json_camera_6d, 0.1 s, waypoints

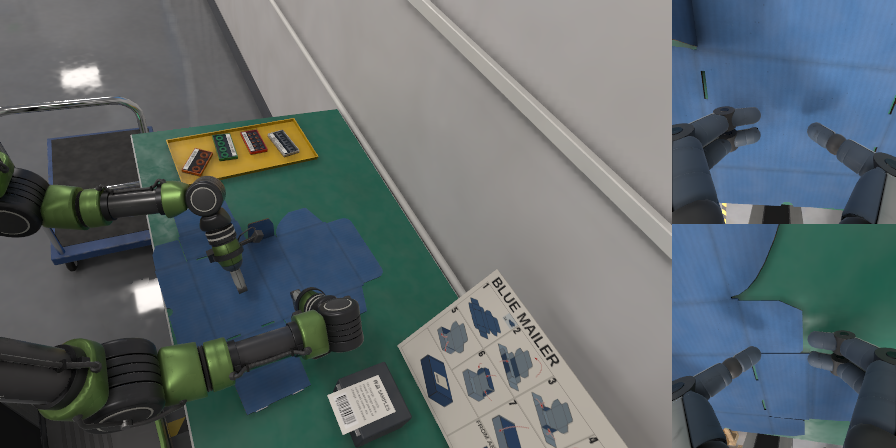R -71 237 948, -22 53 82, 44 80 -41, 46, tips 0 -32 130, 12 31 131, -12 31 131. L -239 124 1006, -3 58 81, 46 73 -50, 46, tips 0 32 129, 12 -31 131, -12 -31 131. Base. Camera 913, 16 -62 -76
{"right": {"position": [-0.071, 0.237, 0.948], "rotation": [0.873, -0.270, 0.406, 0.437, 0.803, -0.405], "gripper": 0.046, "thumb": [0.000, -0.032, 0.130], "index": [0.012, 0.031, 0.131], "middle": [-0.012, 0.031, 0.131]}, "left": {"position": [-0.239, 0.124, 1.006], "rotation": [0.888, -0.357, 0.289, 0.458, 0.733, -0.503], "gripper": 0.046, "thumb": [0.000, 0.032, 0.129], "index": [0.012, -0.031, 0.131], "middle": [-0.012, -0.031, 0.131]}, "base": [0.000, 0.000, 0.000]}

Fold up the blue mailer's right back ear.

{"right": {"position": [-0.074, 0.252, 0.970], "rotation": [0.868, -0.279, 0.411, 0.447, 0.800, -0.401], "gripper": 0.046, "thumb": [0.000, -0.032, 0.130], "index": [0.012, 0.031, 0.131], "middle": [-0.012, 0.031, 0.131]}, "left": {"position": [-0.245, 0.143, 1.028], "rotation": [0.888, -0.357, 0.290, 0.458, 0.733, -0.502], "gripper": 0.045, "thumb": [0.000, 0.032, 0.129], "index": [0.012, -0.031, 0.131], "middle": [-0.012, -0.031, 0.130]}, "base": [0.000, 0.000, 0.000]}
